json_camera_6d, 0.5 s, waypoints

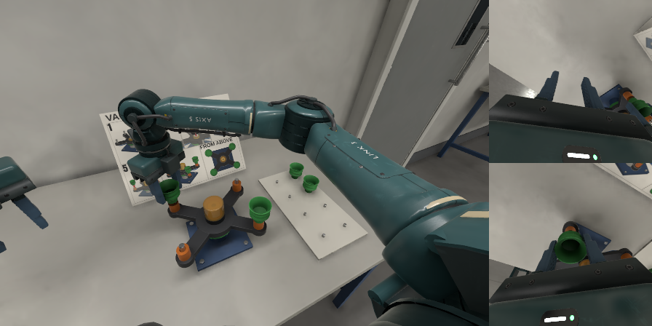R -187 69 476, 0 80 59, 44 -53 72, 48. L -383 118 325, 0 80 60, 58 -49 65, 44. Base. Camera 493, 0 -80 -60
{"right": {"position": [-0.187, 0.069, 0.476], "rotation": [-0.898, -0.259, 0.356, 0.440, -0.534, 0.722], "gripper": 0.048}, "left": {"position": [-0.383, 0.118, 0.325], "rotation": [-0.815, -0.350, 0.462, 0.580, -0.490, 0.651], "gripper": 0.044}, "base": [0.000, 0.000, 0.000]}

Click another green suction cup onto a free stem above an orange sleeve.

{"right": {"position": [-0.187, 0.087, 0.490], "rotation": [-0.897, -0.260, 0.357, 0.442, -0.533, 0.721], "gripper": 0.037}, "left": {"position": [-0.383, 0.117, 0.325], "rotation": [-0.815, -0.350, 0.462, 0.580, -0.489, 0.652], "gripper": 0.044}, "base": [0.000, 0.000, 0.000]}
